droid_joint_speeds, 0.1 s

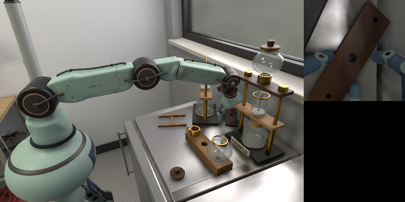R joints 8 76 29 17 53 15, 782 -53 24, 34 18 -92, 82 -54 19, 65, tips 0 -43 146, 33 19 146, -34 21 146. Torso joints 314. Base. Camera 197 -715 589, 23 85 -48, 94 -32 -11

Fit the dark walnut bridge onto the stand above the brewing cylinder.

[-0.01, -0.21, 0.45, -0.13, -0.36, 0.50, 0.54, 0.000, 0.000, 0.000, 0.000, 0.000, 0.000, 0.000, 0.000, 0.000, 0.000, 0.000, 0.000, 0.00]
